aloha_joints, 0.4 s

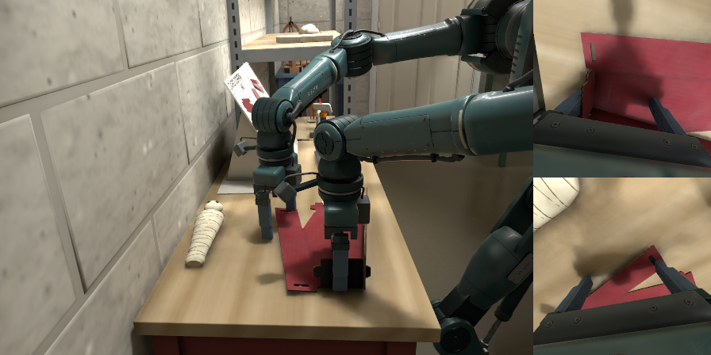R joints 84 16 -102 61 -89 78 -100, 562 -112 819, -3 -4 -100, -57 -82 5, 110. L joints 83 19 -102 79 -94 75 -135, 502 65 814, 1 0 -100, -28 -96 0, 100. Torso joints 363. Base. Camera 699 631 1192, -14 -92 -35, -98 17 -5
[1.453, 0.329, -1.774, 1.383, -1.640, 1.309, -2.350, 0.91, 1.466, 0.281, -1.784, 1.064, -1.547, 1.358, -1.745, 1.00, 0.363, 0.000, 0.000, 0.000]

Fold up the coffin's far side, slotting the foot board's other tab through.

[1.440, 0.299, -1.805, 1.355, -1.674, 1.311, -2.325, 0.91, 1.468, 0.317, -1.791, 1.145, -1.557, 1.351, -1.700, 1.00, 0.362, 0.000, 0.000, 0.000]
